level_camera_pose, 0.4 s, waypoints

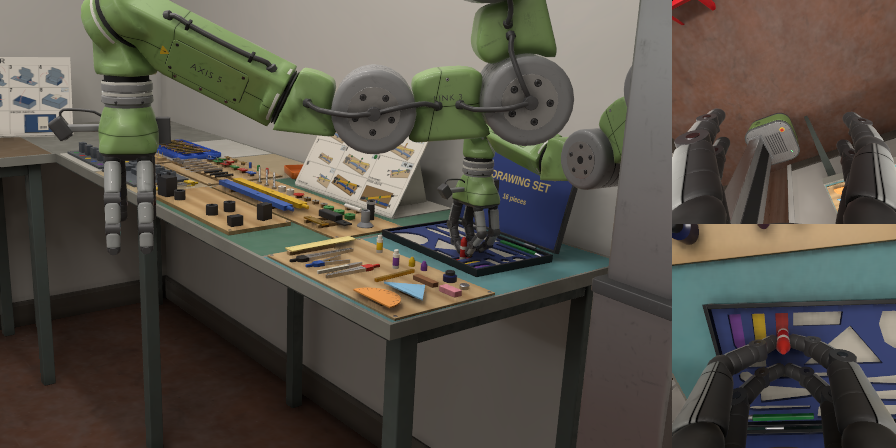R 283 472 1570, 0 100 0, -53 0 85, 7, tips 18 -12 145, 18 11 146, -18 6 144, -18 -6 144. L -243 278 981, 0 100 0, -18 0 98, 126, tips 18 74 147, 18 -74 147, -18 -74 147, -18 74 147. Base. Camera 495, 1 26 96, 100 -3 0
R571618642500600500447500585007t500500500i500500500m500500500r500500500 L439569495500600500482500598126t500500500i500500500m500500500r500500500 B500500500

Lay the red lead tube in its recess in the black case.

R571618642500600500447500585012t500498500i500502500m500501500r500498500 L439570495500600500482500598126
